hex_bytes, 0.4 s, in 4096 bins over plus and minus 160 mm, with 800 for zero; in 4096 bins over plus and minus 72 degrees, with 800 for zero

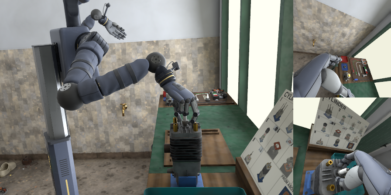R 113 313 847, -1 100 0, 78 1 -62, 30, tips 15 24 124, 24 68 125, 6 70 125, -10 40 60, -22 40 54. L -159 21 1869, 82 54 -17, 1 -32 -95, 96, tips 15 12 123, 21 -106 124, 4 -106 125, -13 -107 122, -28 -104 102. Base. Camera 576, -2 26 97, 100 7 0

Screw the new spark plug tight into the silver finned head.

8087F67FF7FB7FE333B2F8008008008008008008008008008018008157FD7FE820800800800800800800000800800800800800800800800800800800800800800800800800800
